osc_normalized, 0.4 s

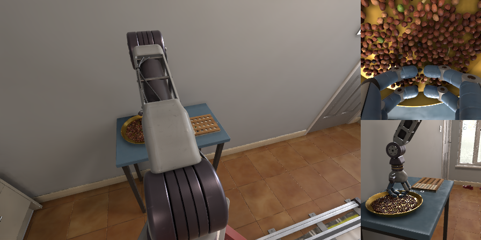R 591 -526 3, -4 -5 -100, 71 -70 0, 8, tips 18 -12 130, 18 12 130, -18 12 130, -18 -12 130. Head -69 42. Camera 173 112 707, 27 -70 -66, -93 -36 0

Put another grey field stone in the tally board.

[-0.005, 0.001, 0.001, 0.000, 0.000, 0.000, 1.00, 0.000, 0.034, -0.003, 0.000, -0.035, -0.009, 0.000, -0.041, -0.006, 0.000, 0.033, -0.001, 0.000, 0.000]
